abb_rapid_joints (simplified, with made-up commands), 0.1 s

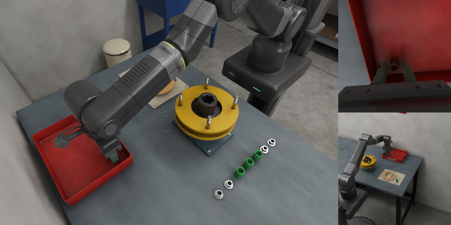R joints -1 70 38 0 73 2, 778 -49 30, 0 0 -100, -1 -100 0, 35. Torso joints 493. Base. Camera 843 299 581, -41 -49 -77, -76 65 -1
MoveAbsJ [-1.2,69.5,37.6,0.1,72.8,2.0], v10, fine, tool0;
g_MoveTo 35.2;
Set_torso [492.6];
Set_base [0.0,0.0,0.0];

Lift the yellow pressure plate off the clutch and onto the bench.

MoveAbsJ [-1.4,66.6,38.0,0.1,75.2,2.2], v200, fine, tool0;
Set_base [0.0,-0.1,0.0];
